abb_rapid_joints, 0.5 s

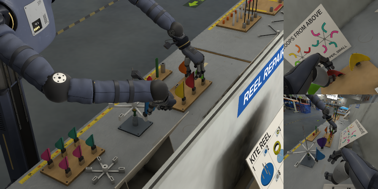R joints 66 20 -78 53 114 -67 -43, 574 -45 209, -40 15 -90, 34 94 0, 33, tips 15 23 124, 24 70 125, 6 70 125, -10 40 66, -21 39 59. L joints 68 51 -104 64 93 -20 -3, 627 383 111, -1 0 -100, -97 26 0, 15, tips 15 -32 124, 24 -62 125, 6 -62 126, -10 -40 66, -21 -39 60. Torso joints 784. Base. Camera 983 -1290 1139, -29 78 -55, 95 31 -5
T_ROB_R: MoveAbsJ [66.5,20.3,-78.0,52.9,114.3,-67.0,-42.8], vmax, fine, tool0;
T_ROB_R: g_MoveTo 32.7;
T_ROB_R: Set_thumb [15.2,22.7,124.1];
T_ROB_R: Set_index [23.8,70.4,125.1];
T_ROB_R: Set_middle [6.0,70.3,124.9];
T_ROB_R: Set_ring [-9.7,40.4,65.6];
T_ROB_R: Set_little [-21.3,39.2,59.1];
T_ROB_L: MoveAbsJ [68.2,51.0,-103.5,63.7,93.1,-19.9,-2.8], vmax, fine, tool0;
T_ROB_L: g_MoveTo 15.2;
T_ROB_L: Set_thumb [15.4,-32.0,124.5];
T_ROB_L: Set_index [23.6,-62.2,125.2];
T_ROB_L: Set_middle [6.0,-62.1,125.8];
T_ROB_L: Set_ring [-9.8,-40.0,66.2];
T_ROB_L: Set_little [-21.3,-38.9,59.5];
Set_torso [784.1];
Set_base [0.0,0.0,0.0];

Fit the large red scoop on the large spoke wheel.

T_ROB_R: MoveAbsJ [66.5,20.3,-78.0,52.8,114.3,-67.1,-42.9], vmax, fine, tool0;
T_ROB_R: g_MoveTo 33.1;
T_ROB_R: Set_thumb [15.3,22.4,124.2];
T_ROB_R: Set_index [23.8,70.6,125.2];
T_ROB_R: Set_middle [6.0,70.5,124.9];
T_ROB_R: Set_ring [-9.7,40.5,65.5];
T_ROB_R: Set_little [-21.1,39.2,59.0];
T_ROB_L: MoveAbsJ [66.5,49.9,-102.6,61.8,94.3,-19.1,-4.7], vmax, fine, tool0;
T_ROB_L: g_MoveTo 13.6;
T_ROB_L: Set_thumb [15.4,-34.3,124.5];
T_ROB_L: Set_index [23.6,-60.8,125.2];
T_ROB_L: Set_middle [6.0,-59.5,125.3];
T_ROB_L: Set_ring [-9.8,-40.0,66.3];
T_ROB_L: Set_little [-21.1,-39.0,59.6];
